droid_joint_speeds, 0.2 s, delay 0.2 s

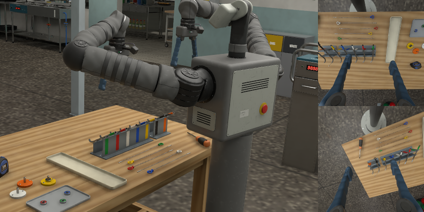R joints 123 38 -89 112 -100 123 -145, 396 -128 388, 0 0 -100, 1 100 0, 124. L joints 110 52 -86 115 -116 128 -160, 433 230 317, 0 0 -100, 0 100 0, 122. Camera -929 1280 733, 70 -66 -28, -68 -73 6

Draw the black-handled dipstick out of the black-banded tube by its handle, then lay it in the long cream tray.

[0.09, 0.34, -0.08, 0.14, -0.06, 0.11, -0.05, 0.00, -0.19, -0.54, 0.02, -0.21, 0.00, -0.09, 0.45, 0.21]
